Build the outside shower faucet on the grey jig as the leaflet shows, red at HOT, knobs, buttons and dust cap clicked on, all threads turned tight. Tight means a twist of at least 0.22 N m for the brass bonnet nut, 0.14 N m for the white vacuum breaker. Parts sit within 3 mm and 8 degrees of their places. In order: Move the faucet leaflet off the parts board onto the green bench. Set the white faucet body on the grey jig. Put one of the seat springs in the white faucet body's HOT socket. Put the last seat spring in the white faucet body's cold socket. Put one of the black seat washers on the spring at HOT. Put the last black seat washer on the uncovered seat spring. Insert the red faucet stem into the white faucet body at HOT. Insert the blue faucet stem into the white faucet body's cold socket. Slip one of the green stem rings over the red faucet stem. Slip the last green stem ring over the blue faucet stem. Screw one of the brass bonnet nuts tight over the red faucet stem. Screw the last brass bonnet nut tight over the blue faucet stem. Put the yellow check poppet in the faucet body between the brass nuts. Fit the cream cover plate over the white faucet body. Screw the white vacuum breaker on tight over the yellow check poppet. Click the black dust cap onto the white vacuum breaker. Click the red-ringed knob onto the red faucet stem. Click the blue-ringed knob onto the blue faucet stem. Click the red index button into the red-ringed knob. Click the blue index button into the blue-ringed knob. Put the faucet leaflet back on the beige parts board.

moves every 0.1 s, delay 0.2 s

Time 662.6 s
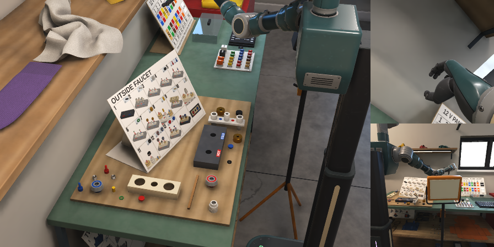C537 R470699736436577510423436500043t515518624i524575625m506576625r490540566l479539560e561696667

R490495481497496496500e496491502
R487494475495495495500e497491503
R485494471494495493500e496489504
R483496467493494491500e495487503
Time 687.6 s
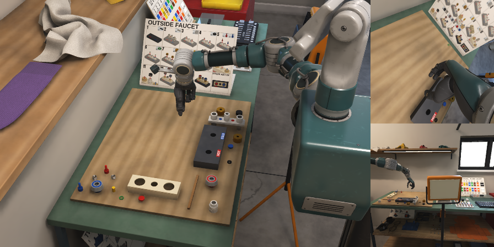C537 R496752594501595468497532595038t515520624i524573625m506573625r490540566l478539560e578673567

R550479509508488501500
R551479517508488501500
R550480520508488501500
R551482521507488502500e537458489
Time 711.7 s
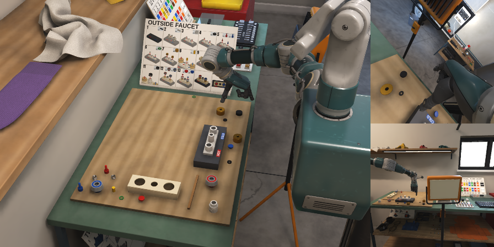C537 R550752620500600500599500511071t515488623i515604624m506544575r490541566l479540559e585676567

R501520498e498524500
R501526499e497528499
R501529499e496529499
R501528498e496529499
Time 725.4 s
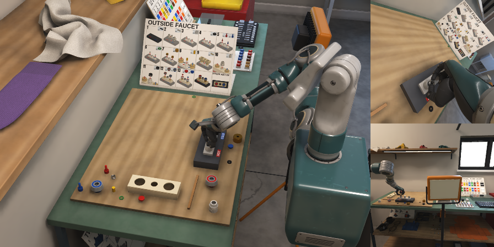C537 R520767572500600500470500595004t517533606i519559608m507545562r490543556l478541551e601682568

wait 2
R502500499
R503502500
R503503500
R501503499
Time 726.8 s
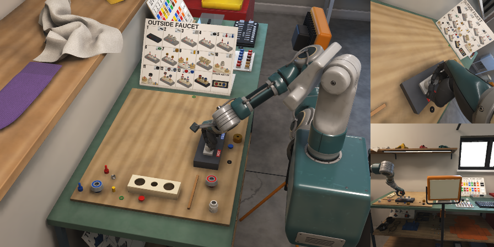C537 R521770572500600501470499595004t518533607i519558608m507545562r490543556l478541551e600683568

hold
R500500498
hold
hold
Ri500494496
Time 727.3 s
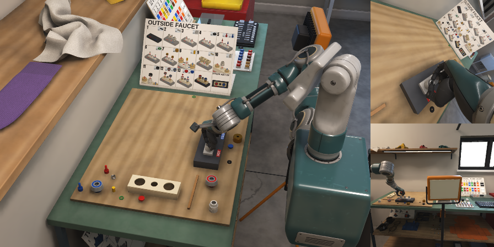C537 R521769572500600501470499595004t518533607i519558608m507545562r490543556l478541551e600683568

Rt500502499i500497498
Rt500499500i501500500
Ri501501500
Rt500498500i500502500
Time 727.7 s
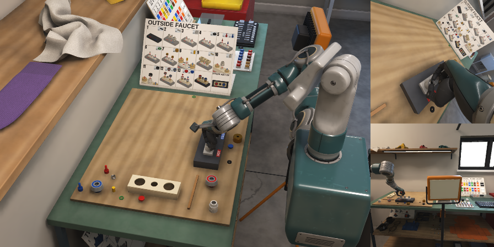C537 R520769572500600501470499595004t518533607i519559608m507545562r490543556l478541551e600683568

Rt500497500i500503500
Rt500496501i500504500
R501499498t500497500
hold
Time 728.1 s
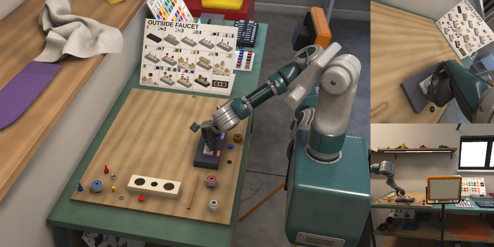C537 R520770572500600500470499595009t518529607i519562608m507545562r490543556l478541551e600683568

R501493498
R501484499t500501500i499501500m500499504r500498504l500499501
R500478499m500499506r500499503l501498505
R500478499m500501507r500498507l500499504
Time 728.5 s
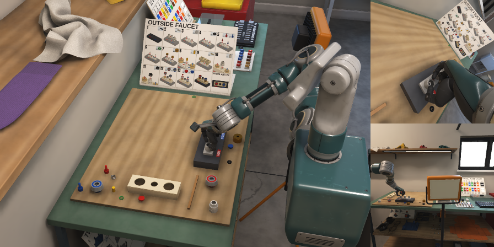C537 R521767572500600500470500595011t518528607i519564608m507544563r490543557l478541551e601681567

R500485499t500501500i499500500m500500506r500500504l500499503
Rm500500505r500500504l500500502
Rm500499504r500500502
Rr500500502l501500502
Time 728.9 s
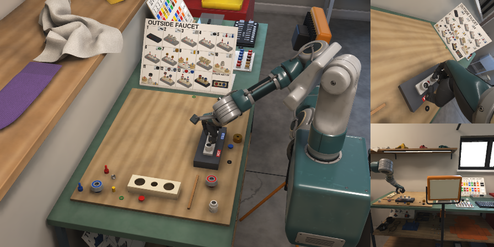C537 R521761572500600501470499595010t518529607i518565608m507544572r490541563l478540556e603679567

hold
Rr500500501l500500502
Rr500499501
hold
Rr500499501
R501495499t500499500i500501500
R502486500500503500500
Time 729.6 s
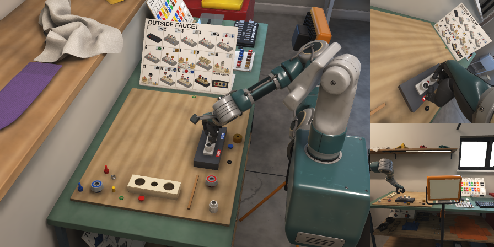C537 R521761572500600500470500595009t518530607i518565608m507543574r490540566l478540559e603679567

R505478504500507500500l501499501
R513474512500511500500
R522474521500514500500
R530479528500517500500
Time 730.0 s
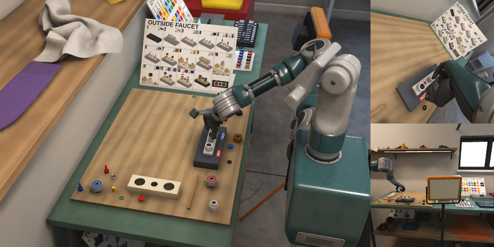C537 R524753576500600500480500598011t518529607i518566608m507543574r490540566l479539560e605675566

R533485531500519500500
R534489531500519500500
R532490529500517500500
R529492526500514500500
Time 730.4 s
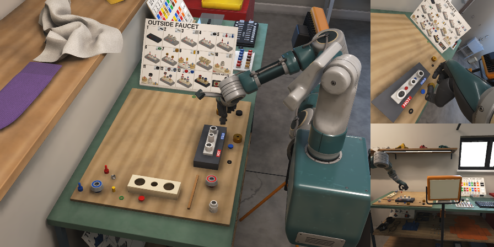C537 R535748587500600500503500600011t518529607i518566608m507543574r490540566l479539560e611665562

R524493523501511500500
R521495519501509499500
R515496513500506499500
R508497507
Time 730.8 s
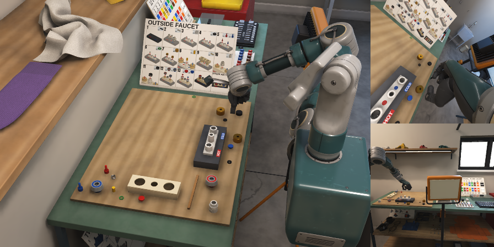C537 R545745597500600500519500598011t518529607i518566608m507543574r490540566l479539560e615660559

hold
hold
hold
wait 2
B499500506
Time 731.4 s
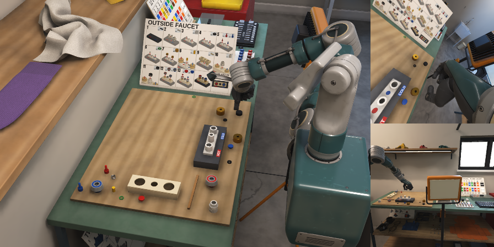C537 R547744599500600500522500598011t518529607i518566608m507543574r490540566l479539560e616659559

B497501517
B495501534
B493501548
B491501561
B489502570
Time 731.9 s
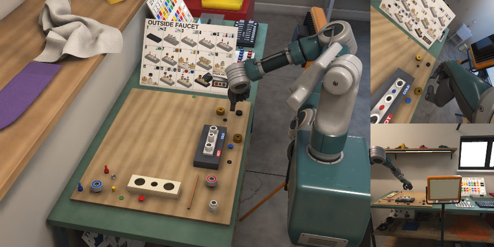C537 R539744596500600500516500599011t518529607i518566608m507543574r490540566l479539560e608659560

B488502576
B488502578
B488502578
B489502574
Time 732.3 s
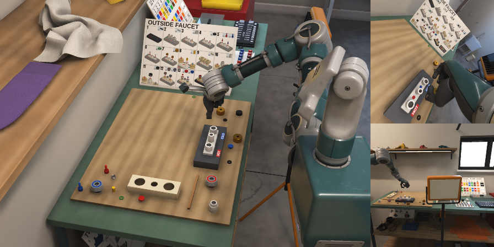C537 R513744581500600500496500600011t518529607i518566608m507543574r490540566l479539560e587659560

B490502567
B491502556
B493501543
B496501529
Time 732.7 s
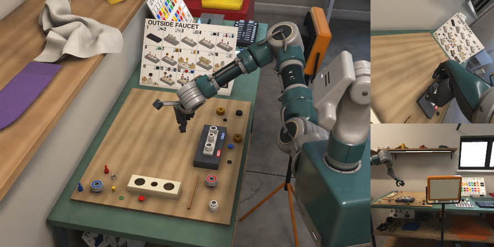C537 R491744562500600500476500597011t518529607i518566608m507543574r490540566l479539560e569659555

B498500514
B500500510
B501499517
B501499534
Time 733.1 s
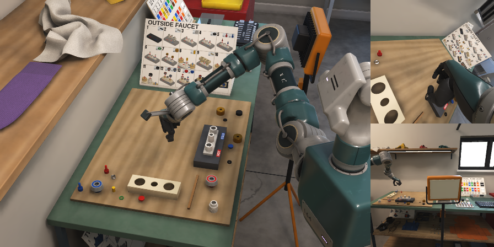C537 R484745554501600500469500595011t518529607i518566608m507543574r490540566l479539560e563659554

B501499550
B502498563
B503498571
B502497576
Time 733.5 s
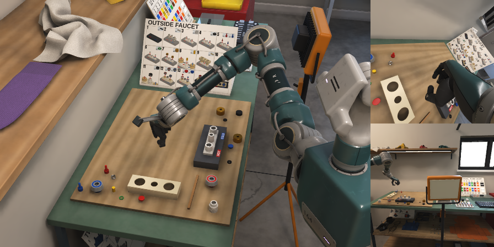C537 R472744542500600500460500591011t518529607i518566608m507543574r490540566l479539560e549659549

B502498579
B502497578
B503498573
B502498565
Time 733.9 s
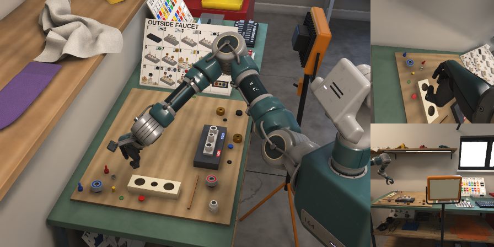C537 R452745513500600500441500581011t518529607i518566608m507543574r490540566l479539560e525659535

B502499555
B501499542
B501499527
B500499512
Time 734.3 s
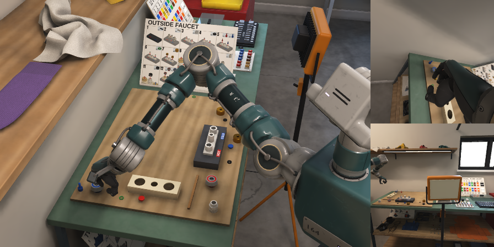C537 R440745486501600500428500569011t518529607i518566608m507543574r490540566l479539560e509659522

hold
hold
hold
hold
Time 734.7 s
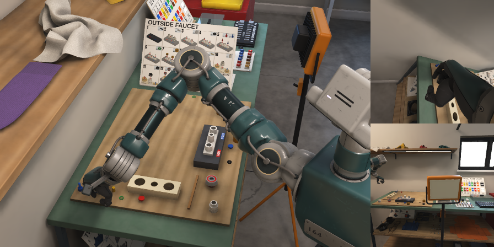C537 R438745481500600500425500567011t518529607i518566608m507543574r490540566l479539560e507659521

hold
R501501500
R501507500e500508500
R501515500e500516500
R502522499e499523500
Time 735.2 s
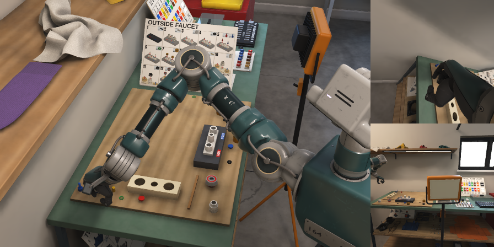C537 R438745481500600500426500567011t518529607i518566608m507543574r490540566l479539560e507660521

R501526500e498524499
R501527500e498525499
R501525500e499526500
R502522499e500524500
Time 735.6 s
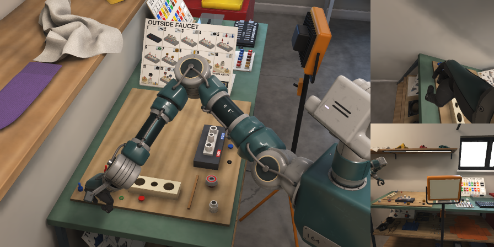C537 R438755481500600500426500567011t518529607i518566608m507543574r490540566l479539560e507669520

R502523499e499524500
R501522500e499523500
R501520500e500521500
R501518500e500521500
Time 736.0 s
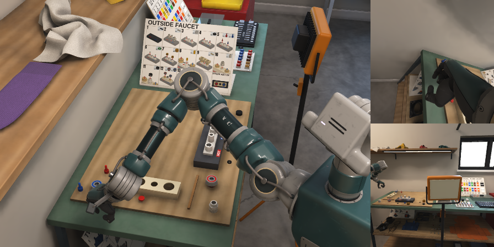C537 R439764481500600500425500567011t518529607i518566608m507543574r490540566l479539560e507679521

R501515499e501520500
R501509499e502515501
hold
hold
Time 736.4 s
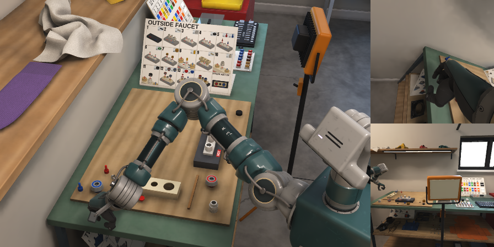C537 R438772481500600500425500567011t518529607i518566608m507543574r490540566l479539560e507686521

hold
hold
R501501500
R501498500
